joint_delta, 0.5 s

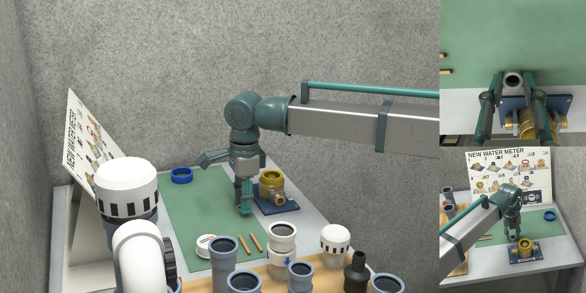R joints 42 88 152 154 0 -88 -43, 620 -512 24, 1 0 -100, 1 -100 0, 31. Torso joints 592. Camera 924 369 594, -25 -87 -42, -96 28 -1

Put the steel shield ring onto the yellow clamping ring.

R510556497497500444490496
